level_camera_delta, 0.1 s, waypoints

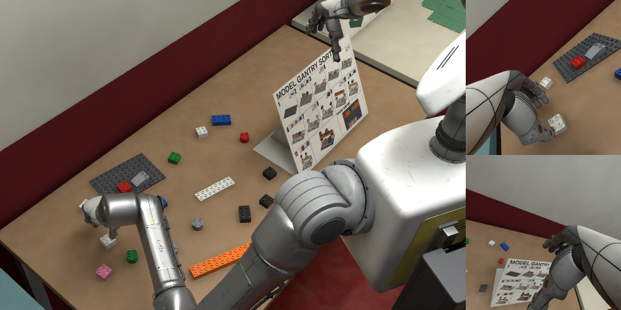R 277 805 1129, 0 100 0, -37 0 93, 104, tips 9 -10 133, 25 112 135, 7 113 135, -11 113 131. L -257 1234 849, 0 100 1, 67 1 -74, 45, tips 14 -20 134, 26 -81 136, 6 -81 135, -11 -44 71. Base. Camera 1306, 5 74 67, 100 -7 0

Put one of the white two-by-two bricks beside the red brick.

R499501501 L499509495500500500500t500501500r500500500 B500500500
